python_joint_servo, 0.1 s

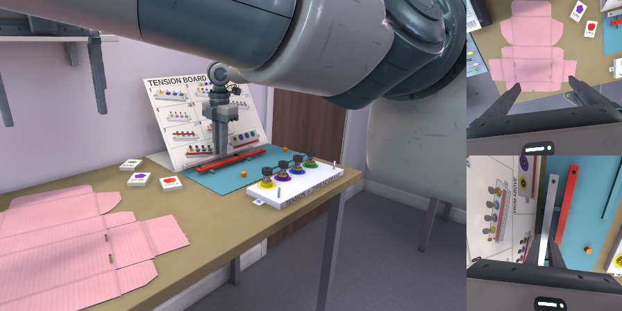R joints 81 10 -88 72 -99 87 -32, 681 4 34, 0 0 -100, -100 -8 0, 18. L joints 138 74 -123 113 106 -98 36, 471 474 270, 0 0 -100, 0 -100 0, 128. Torso joints 671. Base. Camera -106 539 380, 75 -56 -35, -60 -80 0
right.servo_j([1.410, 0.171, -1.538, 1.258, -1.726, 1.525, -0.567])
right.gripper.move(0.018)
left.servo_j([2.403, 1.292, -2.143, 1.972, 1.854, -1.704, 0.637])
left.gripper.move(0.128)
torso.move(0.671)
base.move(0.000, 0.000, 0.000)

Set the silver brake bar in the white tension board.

right.servo_j([1.463, 0.215, -1.511, 1.378, -1.684, 1.585, -0.500])
right.gripper.move(0.000)
left.servo_j([2.404, 1.292, -2.143, 1.974, 1.854, -1.705, 0.638])
